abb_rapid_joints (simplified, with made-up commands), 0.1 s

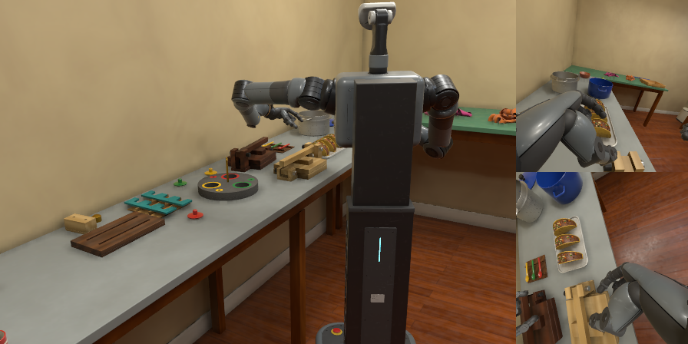R joints 31 16 -43 121 33 -92 147, 492 107 201, 9 90 -43, 40 -43 -81, 23, tips 17 19 124, 26 74 125, 6 44 75, -13 40 67. L joints 51 81 -79 76 -1 48 131, 606 291 191, -15 -76 -63, -96 27 -11, 35, tips 17 -11 124, 27 -81 125, 6 -44 75, -13 -40 67. Torso joints 747. Base. Camera -1693 234 712, 94 10 -31, 10 -99 -4
T_ROB_R: MoveAbsJ [31.0,16.4,-42.9,121.2,32.8,-92.1,146.8], v10, fine, tool0;
T_ROB_R: g_MoveTo 23.3;
T_ROB_R: Set_thumb [16.8,19.1,123.6];
T_ROB_R: Set_index [26.0,73.9,124.8];
T_ROB_R: Set_middle [5.6,43.9,75.1];
T_ROB_R: Set_ring [-13.1,40.5,66.6];
T_ROB_L: MoveAbsJ [51.4,80.8,-79.2,76.2,-1.4,48.2,130.9], v10, fine, tool0;
T_ROB_L: g_MoveTo 34.8;
T_ROB_L: Set_thumb [17.0,-11.4,123.6];
T_ROB_L: Set_index [26.7,-81.5,125.4];
T_ROB_L: Set_middle [5.6,-43.9,74.9];
T_ROB_L: Set_ring [-13.1,-40.3,66.6];
Set_torso [747.2];
Set_base [0.0,0.0,0.0];

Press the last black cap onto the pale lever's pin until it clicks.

T_ROB_R: MoveAbsJ [31.8,16.3,-41.4,122.7,34.1,-94.5,147.0], v150, fine, tool0;
T_ROB_R: g_MoveTo 47.0;
T_ROB_R: Set_thumb [16.8,0.6,123.6];
T_ROB_R: Set_index [28.0,92.0,124.8];
T_ROB_R: Set_middle [5.6,44.0,74.6];
T_ROB_R: Set_ring [-13.2,40.6,67.2];
T_ROB_L: MoveAbsJ [52.7,81.8,-79.2,76.7,-2.0,48.9,132.6], v150, fine, tool0;
T_ROB_L: g_MoveTo 58.3;
T_ROB_L: Set_thumb [17.0,6.6,123.1];
T_ROB_L: Set_index [28.7,-99.5,124.9];
T_ROB_L: Set_middle [5.6,-44.0,75.0];
T_ROB_L: Set_ring [-13.2,-40.3,66.3];
